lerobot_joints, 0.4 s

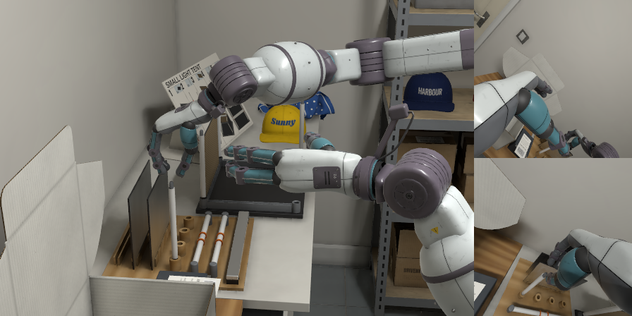R joints 77 48 -66 95 36 -74 63, 828 -302 1055, 11 -4 -99, 95 -29 12, 19, tips 22 39 154, 33 78 155, 9 78 155. L joints 26 21 -3 133 40 -58 87, 634 107 1259, 38 -92 -9, -92 -39 6, 119, tips 21 13 152, 30 -130 154, 6 -130 154. Torso joints 547. Base. Camera 723 1174 1685, -3 -92 -38, -100 3 -1
{"right_j1.pos": 76.5, "right_j2.pos": 48.5, "right_j3.pos": -65.8, "right_j4.pos": 94.8, "right_j5.pos": 35.6, "right_j6.pos": -74.2, "right_j7.pos": 62.6, "right_grip.pos": 16, "right_thumb_x.pos": 21.8, "right_thumb_y.pos": 38.5, "right_thumb_z.pos": 153.5, "right_index_x.pos": 33.2, "right_index_y.pos": 77.8, "right_index_z.pos": 154.7, "right_middle_x.pos": 9.1, "right_middle_y.pos": 77.8, "right_middle_z.pos": 154.8, "left_j1.pos": 26.3, "left_j2.pos": 21.1, "left_j3.pos": -2.9, "left_j4.pos": 133.3, "left_j5.pos": 39.6, "left_j6.pos": -58.3, "left_j7.pos": 87.1, "left_grip.pos": 100, "left_thumb_x.pos": 21.4, "left_thumb_y.pos": 13.5, "left_thumb_z.pos": 151.9, "left_index_x.pos": 29.9, "left_index_y.pos": -129.6, "left_index_z.pos": 153.6, "left_middle_x.pos": 5.8, "left_middle_y.pos": -130.1, "left_middle_z.pos": 154.5, "t1.pos": 546.8, "forward.pos": 0.0, "left.pos": 0.0, "turn_left.pos": 0.0}

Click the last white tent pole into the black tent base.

{"right_j1.pos": 76.2, "right_j2.pos": 48.1, "right_j3.pos": -65.8, "right_j4.pos": 94.5, "right_j5.pos": 35.1, "right_j6.pos": -73.8, "right_j7.pos": 62.9, "right_grip.pos": 15, "right_thumb_x.pos": 21.8, "right_thumb_y.pos": 40.5, "right_thumb_z.pos": 153.6, "right_index_x.pos": 33.2, "right_index_y.pos": 75.9, "right_index_z.pos": 154.7, "right_middle_x.pos": 9.1, "right_middle_y.pos": 75.8, "right_middle_z.pos": 154.7, "left_j1.pos": 26.3, "left_j2.pos": 21.2, "left_j3.pos": -2.9, "left_j4.pos": 133.3, "left_j5.pos": 39.6, "left_j6.pos": -58.3, "left_j7.pos": 87.0, "left_grip.pos": 100, "left_thumb_x.pos": 21.3, "left_thumb_y.pos": 13.5, "left_thumb_z.pos": 151.9, "left_index_x.pos": 29.9, "left_index_y.pos": -129.5, "left_index_z.pos": 153.6, "left_middle_x.pos": 5.8, "left_middle_y.pos": -130.0, "left_middle_z.pos": 154.5, "t1.pos": 546.8, "forward.pos": -0.1, "left.pos": 0.0, "turn_left.pos": 0.0}
